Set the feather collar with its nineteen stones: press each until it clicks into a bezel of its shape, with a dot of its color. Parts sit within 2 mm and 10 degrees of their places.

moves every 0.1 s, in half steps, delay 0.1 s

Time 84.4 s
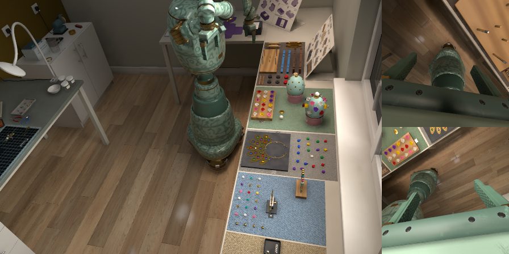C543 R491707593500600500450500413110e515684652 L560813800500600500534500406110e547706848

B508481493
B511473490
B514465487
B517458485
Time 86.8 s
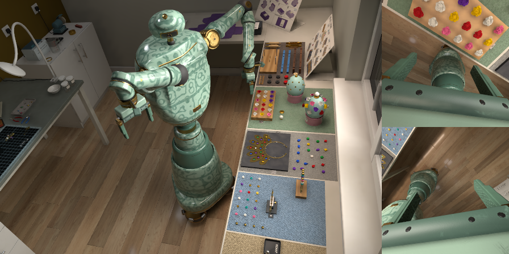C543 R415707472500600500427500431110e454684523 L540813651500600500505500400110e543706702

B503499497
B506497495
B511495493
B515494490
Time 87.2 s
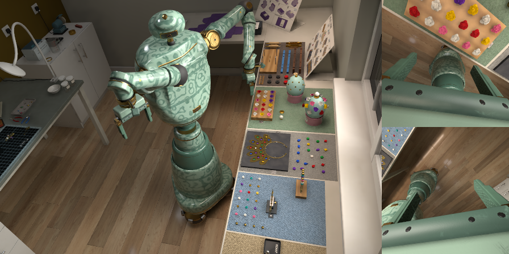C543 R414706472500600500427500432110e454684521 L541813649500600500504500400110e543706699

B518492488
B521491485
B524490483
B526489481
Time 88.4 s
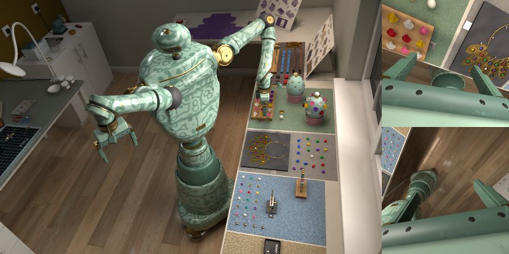C543 R402707444500600500417500444110e448684485 L554813600500600500489500401110e565706646

B531486478
B529487479
B527488481
B525489483
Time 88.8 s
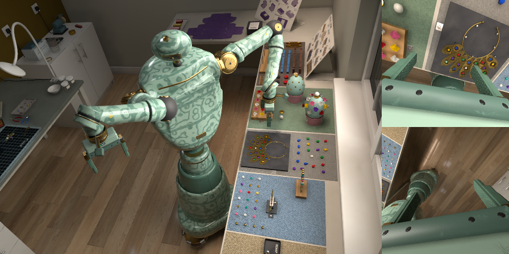C543 R394707431500600500413500450110e444684471 L557813576500600500482500402110e571706624

B522491485
B519492487
B516493489
B512495491
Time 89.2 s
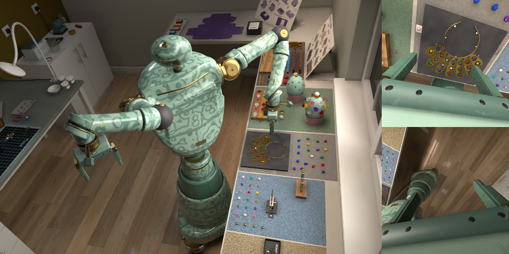C543 R390707423500600500411500454110e441684461 L559813561500600500478500403110e575706609

B508497494
B504498497
hold
hold
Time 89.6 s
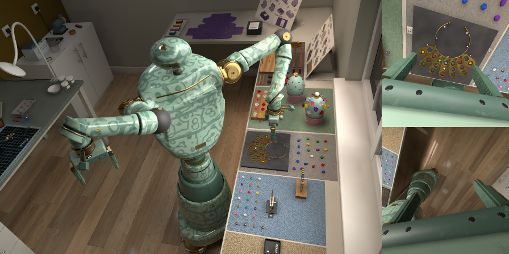C543 R387707420500600500410500456110e439684457 L559813554500600500476500403110e576706602

hold
hold
hold
L508508493500502500460
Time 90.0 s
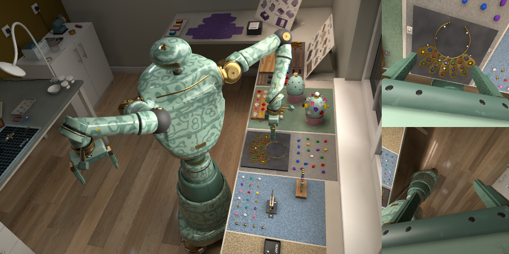C543 R387707420500600500410500456110e439684457 L559813555500600500476500403110e576706602

L518518483500506500460
L533534466500512500460
L548550451500516500460
L558560440500518500460
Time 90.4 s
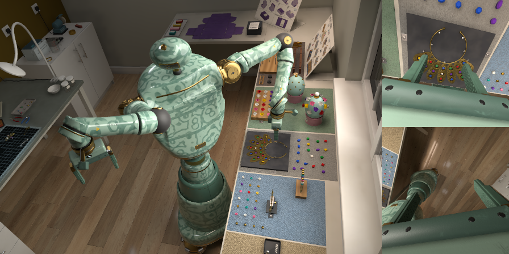C543 R387707420500600500410500456110e439684457 L564818550500600500470500405056e577711601

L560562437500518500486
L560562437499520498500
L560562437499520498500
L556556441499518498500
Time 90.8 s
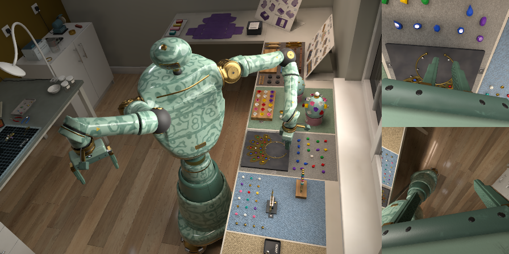C543 R387707420500600500410500456110e439684457 L576832537500600500457500410027e579729594

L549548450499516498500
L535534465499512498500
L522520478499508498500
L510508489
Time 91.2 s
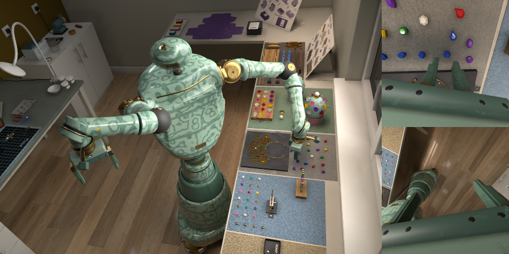C543 R387707420500600500410500456110e439684457 L585841528499600500448500414027e579742586

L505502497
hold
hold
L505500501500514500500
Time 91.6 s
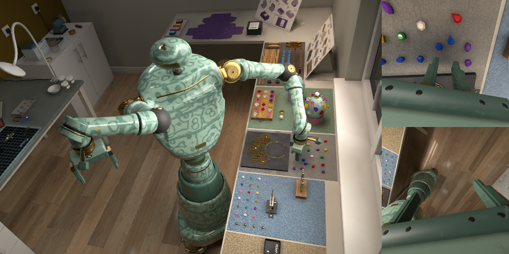C543 R387707420500600500410500456110e439684457 L586841527500600500448500415027e578744585

L512502500500530500500
L521506499500550500500
L526510501500562500500
L523510500500554500500
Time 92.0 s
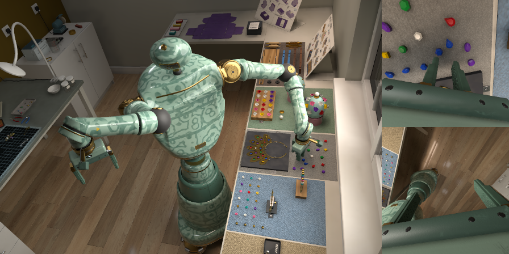C543 R387707420500600500410500456110e439684457 L589842527500600500427500431027e578744585

L514508501500536500500
L507504500500518500500
hold
hold
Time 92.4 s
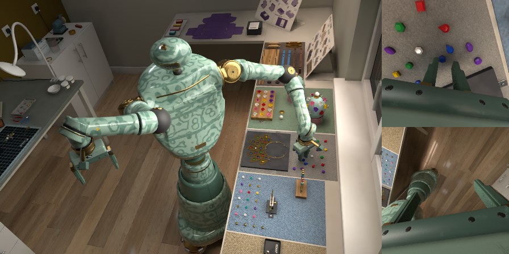C543 R387707420500600500410500456110e439684457 L592844527500600500414500450027e578746584

hold
L502500503499484498497
L505500504499470498500
L506498506500466500500
L506500506500470500500
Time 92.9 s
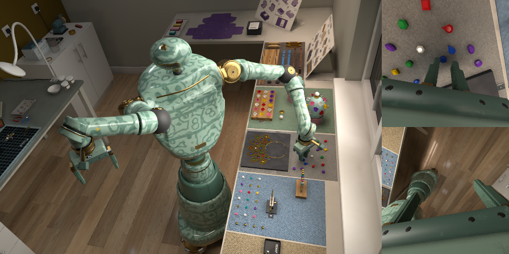C543 R387707420500600500410500456110e439684457 L592844527501600500419500441024e578746584

L505508504500480500500
L501516502
L498518501
L498516501
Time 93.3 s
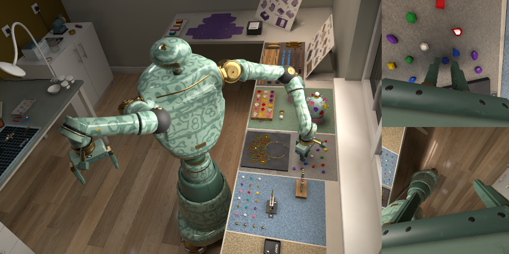C543 R387707420500600500410500456110e439684457 L593846528500600500429500429024e578747584

L500510500
L500504500
hold
L500500500500500500476
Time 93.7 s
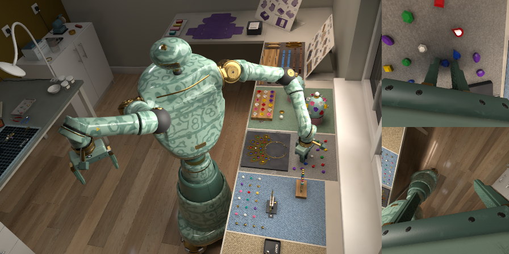C543 R387707420500600500410500456110e439684457 L593848528500600500429500430024e577748583

hold
hold
hold
L500496500
L498486501
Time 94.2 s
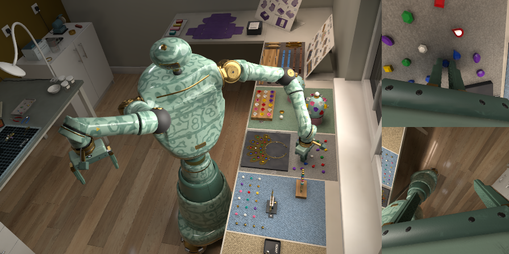C543 R387707420500600500410500456110e439684457 L593848528500600500429500430014e577748583

L497474502
L486470504
L470470504
L441470510
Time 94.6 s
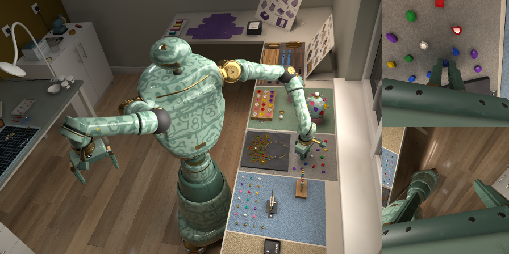C543 R387707420500600500410500456110e439684457 L593845528500600500429500430014e578745584

L418468514
L401470517
L392476518
L389482517
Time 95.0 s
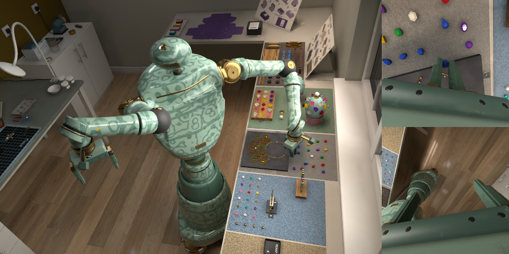C543 R387707420500600500410500456110e439684457 L577838530501600500429500430014e579740589

L392488518
L401494514
L417502512
L441510510
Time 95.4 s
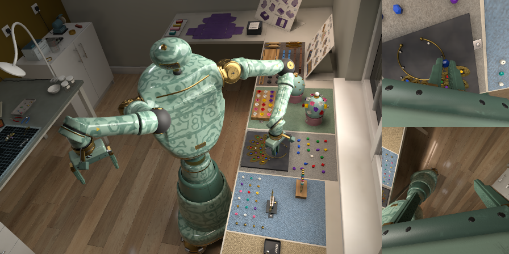C543 R387707420500600500410500456110e439684457 L555835533500600500429500430014e578741590

L462514506
L483510503
L494504501
hold
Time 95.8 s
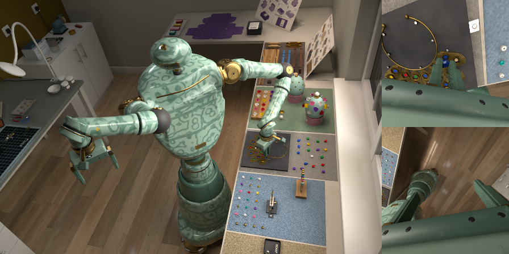C543 R387707420500600500410500456110e439684457 L546837535500600500429500430014e576746589

hold
L498514501e500504493
L498526501
L500528500
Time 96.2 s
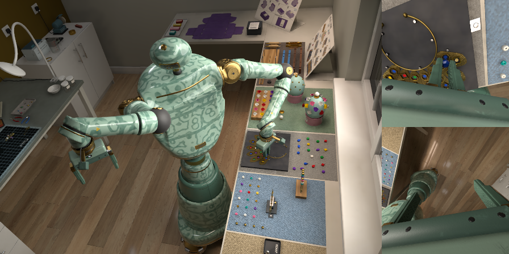C543 R387707420500600500410500456110e439684457 L545839535500600500429500430014e576746589

L498524501
L498520501
L500516500499500498500
L500514500
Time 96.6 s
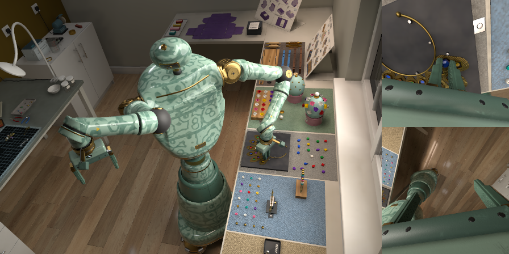C543 R387707420500600500410500456110e439684457 L545844535500600500429500430014e575749588

L498514501
L499516503
L498514501
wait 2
L498506501
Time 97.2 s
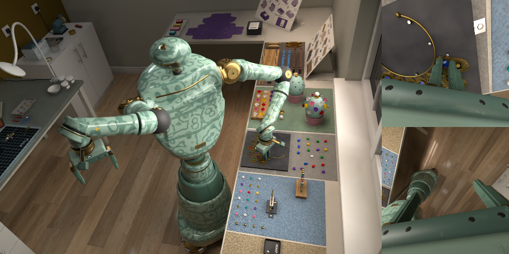C543 R387707420500600500410500456110e439684457 L546845535501600500429501430014e575750588

L498498501
L498496501
hold
hold
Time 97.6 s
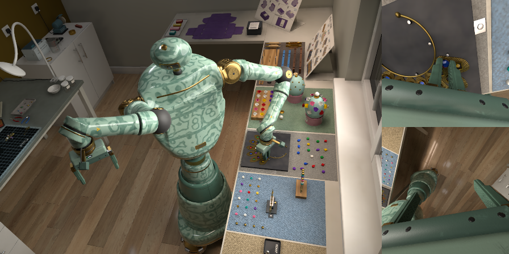C543 R387707420500600500410500456110e439684457 L546845535501600500429500430014e575750588

L498496501500500500510
L498496501500500500504
hold
hold
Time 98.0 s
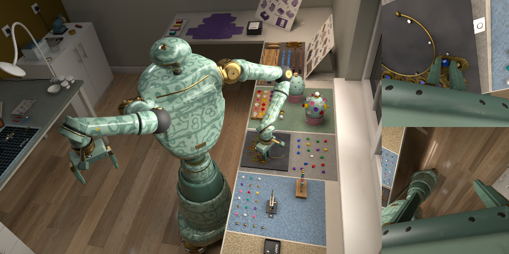C543 R387707420500600500410500456110e439684457 L545844535501600500429500430018e575750588

L500492500
L500480500
L507474496
L519476489
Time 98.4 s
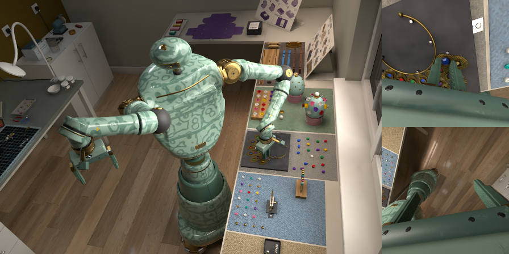C543 R387707420500600500410500456110e439684457 L545842535501600500429500430018e576749588

L541482476501500502510
L565490461
L583498448
L594504442
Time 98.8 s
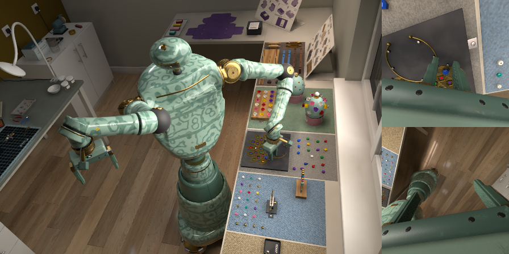C543 R387707420500600500410500456110e439684457 L556839529500600500429500430028e577745587

L592508443
L583514448
L564518460
L545522474
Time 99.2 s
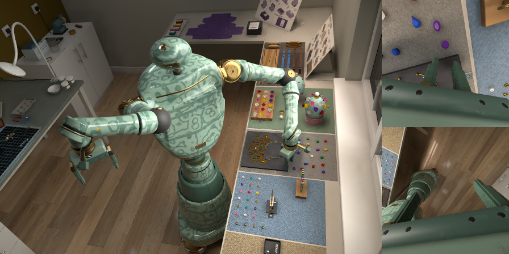C543 R387707420500600500410500456110e439684457 L574841518500600500429500430028e578748581

L524518486
hold
hold
hold
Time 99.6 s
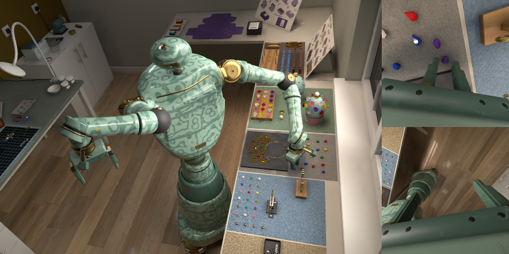C543 R387707420500600500410500456110e439684457 L578844515500600500429500430028e577752577

hold
hold
L501510502
L501518502
L498520501
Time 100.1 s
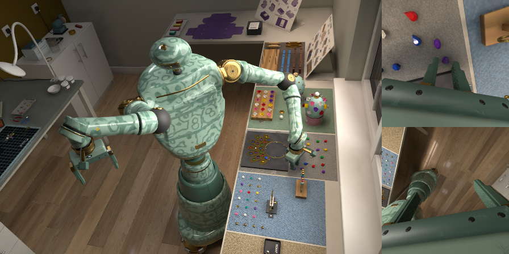C543 R387707420500600500410500456110e439684457 L578845515500600500429500430028e577752577

L497514499
L498508501
L501504502499500498500
hold
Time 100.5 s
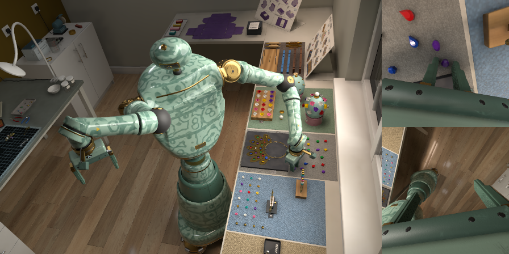C543 R387707420500600500410500456110e439684457 L578848515500600500429500430028e576754576

L500500500
hold
L500500500500500500472
hold
hold
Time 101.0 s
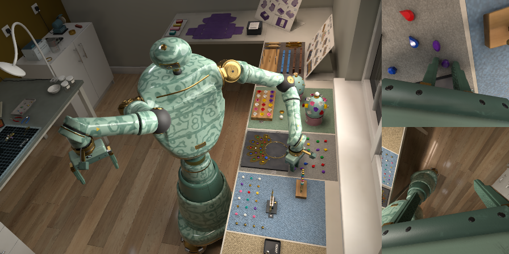C543 R387707420500600500410500456110e439684457 L578848515501600500429500430019e576754576

hold
L500492500
L500480500
L493470504
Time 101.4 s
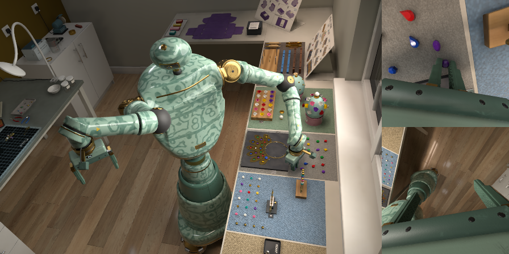C543 R387707420500600500410500456110e439684457 L578847515501600500429500430015e576754576

L480470509
L459470522
L434470537
L416470547
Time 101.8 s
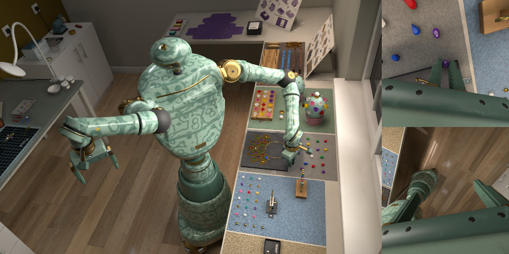C543 R387707420500600500410500456110e439684457 L573841518501600500429501430015e577750580

L405472552
L402478554
L402484554
L407492551
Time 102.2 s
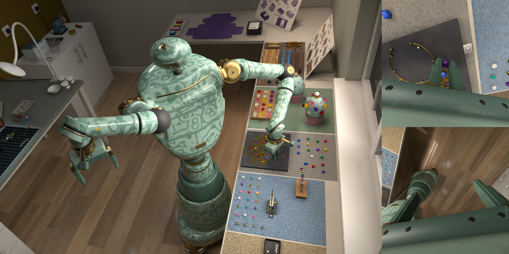C543 R387707420500600500410500456110e439684457 L553836529501600500429501430015e578745586

L416498547
L434506537
L456514524
L475514513
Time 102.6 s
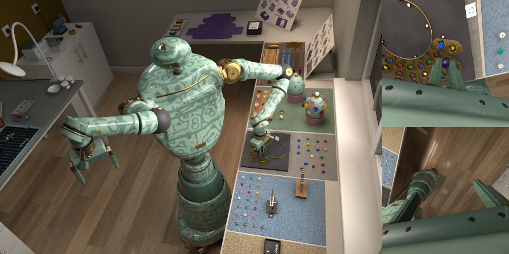C543 R387707420500600500410500456110e439684457 L537836537501600500429500430015e576747589

hold
hold
hold
L501514502
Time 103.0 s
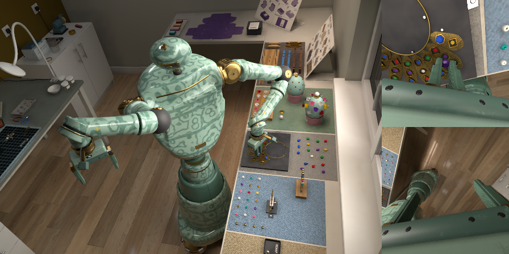C543 R387707420500600500410500456110e439684457 L535838538501600500429500430015e575750589

L501526502
L498528501
L498524501
L500518500
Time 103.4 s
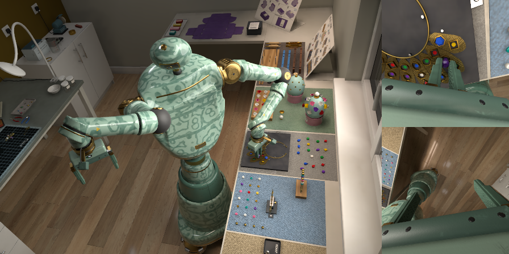C543 R387707420500600500410500456110e439684457 L535842538501600500429500430015e574752589

L500516500
L500514500
L500514500
hold
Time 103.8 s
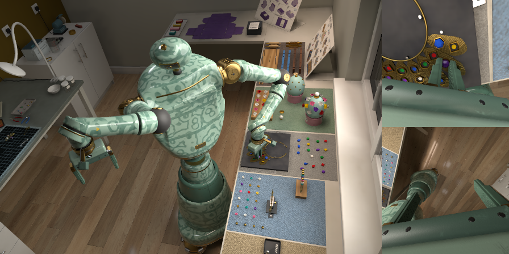C543 R387707420500600500410500456110e439684457 L536845538501600500429501430015e573754588

hold
L499504503
L499496503
L499494503
